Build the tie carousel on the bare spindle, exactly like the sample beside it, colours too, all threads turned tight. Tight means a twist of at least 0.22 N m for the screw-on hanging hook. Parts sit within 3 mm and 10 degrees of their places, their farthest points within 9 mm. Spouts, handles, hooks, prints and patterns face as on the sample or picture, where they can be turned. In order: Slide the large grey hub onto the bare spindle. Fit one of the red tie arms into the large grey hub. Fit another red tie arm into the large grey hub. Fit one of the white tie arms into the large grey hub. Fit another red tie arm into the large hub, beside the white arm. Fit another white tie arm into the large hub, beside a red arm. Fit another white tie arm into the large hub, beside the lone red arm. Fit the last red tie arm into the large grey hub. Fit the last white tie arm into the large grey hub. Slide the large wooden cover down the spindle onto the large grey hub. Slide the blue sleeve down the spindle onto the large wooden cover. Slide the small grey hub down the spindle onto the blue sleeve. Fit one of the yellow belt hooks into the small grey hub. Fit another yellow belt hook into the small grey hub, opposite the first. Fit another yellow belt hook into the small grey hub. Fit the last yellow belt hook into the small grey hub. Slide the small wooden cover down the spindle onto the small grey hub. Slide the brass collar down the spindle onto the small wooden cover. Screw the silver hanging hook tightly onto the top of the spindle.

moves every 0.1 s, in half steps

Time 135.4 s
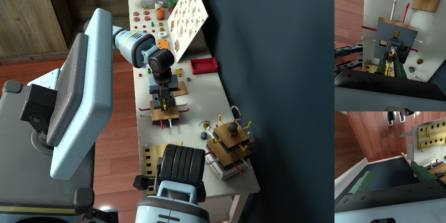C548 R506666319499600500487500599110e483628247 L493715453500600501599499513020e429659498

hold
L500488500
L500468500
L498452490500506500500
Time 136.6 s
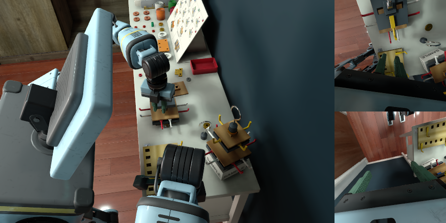C548 R506666319499600500487500599110e483627247 L489702430501600501594499465023e442650492

L490526441498538501500
L490528441500538500500
L490530439500538500500e548492471
L491532438500540500500
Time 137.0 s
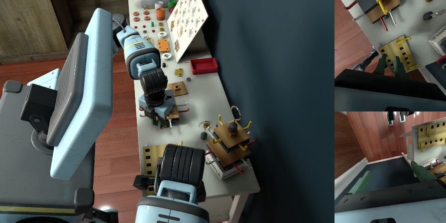C548 R506666319499600500487500599110e483628247 L487708417501600500580500440023e452649487

L492532440500540500500
L490532441500538500500
L490532441500538500500
L490532439498538501500e552502454
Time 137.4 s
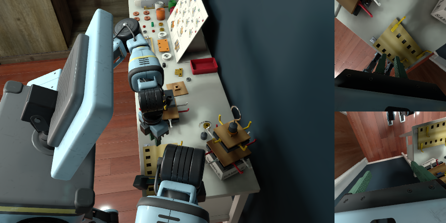C548 R506666319499600500487500599110e483628247 L484715404501600501559500419023e465650478

L490532441498538501500
L490532441500538500500
L490532441499538498500
L490532441499538498500
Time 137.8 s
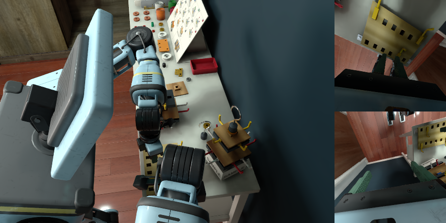C548 R506666319499600500487500599110e483628247 L482722391501600500533500406023e476652466

L491534442498536501500
L493538455498528501500
L497540475500516500500
L498532490500506500500
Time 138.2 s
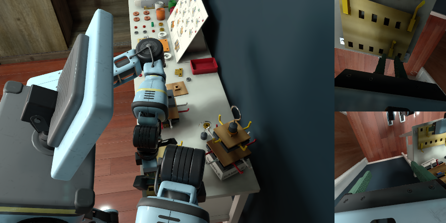C548 R506666319499600500487500599110e483628247 L481730381500600500512500401023e483657456

L499516498
hold
hold
hold
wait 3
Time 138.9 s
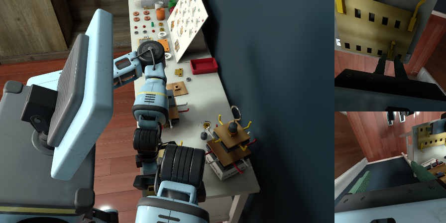C548 R506666319499600500487500599110e483628247 L481732381500600499512499401023e483658456

L500518500e502502495
L500534500500502500500
L500540500
L500538500
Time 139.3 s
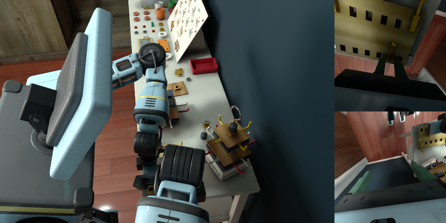C548 R506666319499600500487500599110e483627247 L480738381500600500511500401023e484661455

L500522500
L500508500
hold
L500500500500500500477
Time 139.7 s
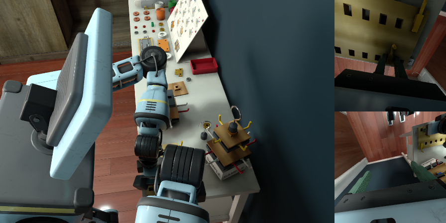C548 R506666319499600500487500599110e483627247 L481741380500600499511499401023e485663455

hold
hold
hold
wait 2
L500480500
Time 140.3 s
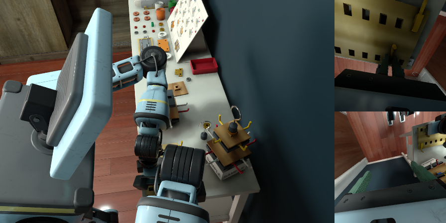C548 R506666319499600500487500599110e483627247 L480741380500600499511499401011e485663455

L500456500
L495430502500494500500
L487412506500484500500
L480402509500474500500e478434514
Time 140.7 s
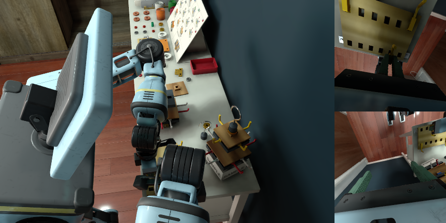C548 R506666319499600500487500599110e483627247 L479727381501600499517499401011e482655457

L474400514501466502500
L473406519501464502500
L478416528500464500500
L482430543500462500500
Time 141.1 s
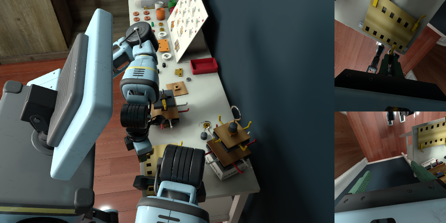C548 R506666319499600500487500599110e483628247 L474707386501600499542499409011e475642463

L488446556501462502500e442472557
L497462570501462502500e433486566
L502474581500464500500
L505486592500464500500
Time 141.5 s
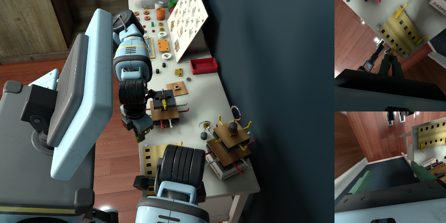C548 R506666319499600500487500599110e483628247 L473698400501600499566499425011e460639477

L508494600500462500500
L511498605501462502500e407536567
L511500605503464501500e408538558
L511500605502464499500e409540546
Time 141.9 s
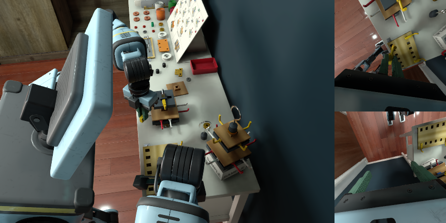C548 R506666319499600500487500599110e483628246 L475696423500600500584499446011e440648492

L513502606502462499500
L513500606502462499500
L513500606502464499500
L514500603502464499500
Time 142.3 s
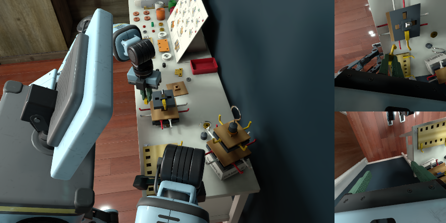C548 R506666319499600500487500599110e483628247 L477697443501600500595499468011e423657499

L518504602500462500500
L525510594500462500500
L533516582503464501500
L545530556503468501500
